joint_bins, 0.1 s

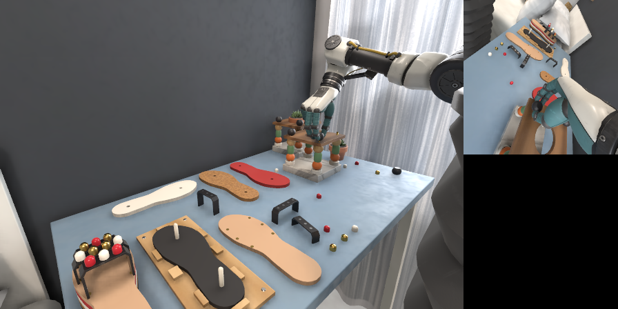R joints 31 32 74 64 -102 -80, 479 -373 150, 1 -3 -100, 17 98 -3, 19, tips 15 28 124, 24 63 126, 7 60 126, -10 42 56, -22 42 51. Torso joints 439. Base. Camera 129 296 346, 70 -63 -33, -68 -73 -4

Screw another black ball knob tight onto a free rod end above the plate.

128 128 128 128 128 128 10 128 128 128 128 128 128 128 128 128 128 128 128 128 128 128 128 128 128 128
